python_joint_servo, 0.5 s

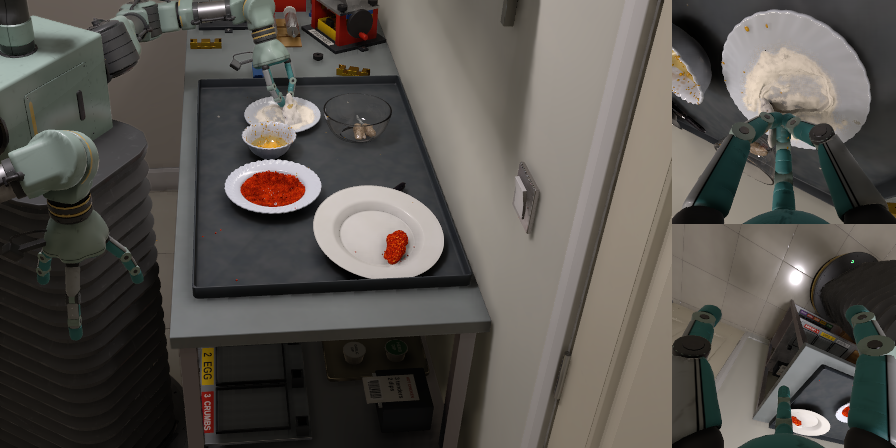R joints 113 61 -93 113 -117 126 68, 416 -320 229, 0 0 -100, -50 86 0, 142, tips 0 -82 147, 71 41 147, -71 41 147. L joints 116 126 -105 93 -110 97 94, 198 655 51, 44 -20 -88, -80 36 -48, 0, tips 0 4 148, 7 -5 149, -7 -5 149. Torso joints 380. Base. Camera 1189 -1067 1108, -35 73 -59, 89 46 3
right.servo_j([1.975, 1.060, -1.627, 1.964, -2.050, 2.204, 1.191])
right.gripper.move(0.142)
right.move_thumb(0.000, -0.082, 0.147)
right.move_index(0.071, 0.041, 0.147)
right.move_middle(-0.071, 0.041, 0.147)
left.servo_j([2.025, 2.194, -1.838, 1.618, -1.921, 1.690, 1.636])
left.gripper.move(0.000)
left.move_thumb(0.000, 0.004, 0.148)
left.move_index(0.007, -0.005, 0.149)
left.move_middle(-0.007, -0.005, 0.149)
torso.move(0.380)
base.move(0.000, 0.000, 0.000)

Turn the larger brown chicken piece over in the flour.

right.servo_j([1.975, 1.060, -1.627, 1.963, -2.050, 2.204, 1.190])
right.move_thumb(0.000, -0.083, 0.147)
left.servo_j([1.859, 2.115, -1.818, 1.771, -2.103, 1.739, 1.846])
left.move_thumb(0.000, -0.004, 0.144)
left.move_index(-0.002, 0.001, 0.143)
left.move_middle(0.003, 0.002, 0.143)
